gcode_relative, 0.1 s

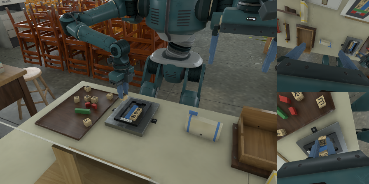R 374 -114 84, -1 0 -100, -98 22 0, 23. L 482 282 346, 0 0 -100, 0 -100 0, 110. Base. Camera 967 240 538, -76 -36 -54, -42 91 -2

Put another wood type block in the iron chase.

T1 G91 G1 X0.3 Y8.4 Z-0.1 A0.1 B0.1 C-8.5 S12.9
